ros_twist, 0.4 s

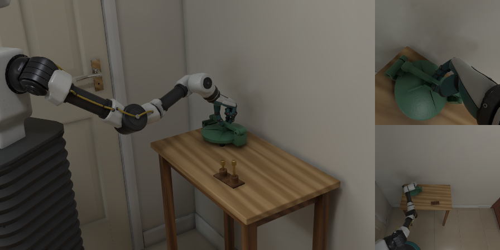R 591 -568 72, 5 0 -100, 82 -57 4, 13, tips 14 31 124, 23 59 127, 6 60 126, -10 43 56, -22 42 51. Base. Camera -1026 -1244 810, 82 43 -39, 44 -90 -6

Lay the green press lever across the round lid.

twist: {linear: {x: -0.001, y: 0.000, z: -0.001}, angular: {x: 0.00, y: 0.00, z: 0.00}}
gripper: {position: 0.026}
thumb: {thumb_x: 0.003, thumb_y: -0.005, thumb_z: 0.000}
index: {index_x: 0.000, index_y: 0.012, index_z: -0.003}
middle: {middle_x: 0.000, middle_y: 0.012, middle_z: 0.000}
ring: {ring_x: 0.001, ring_y: -0.002, ring_z: 0.012}
little: {little_x: 0.001, little_y: -0.005, little_z: 0.013}
cmd_vel: {linear: {x: 0.000, y: 0.000}, angular: {z: 0.000}}
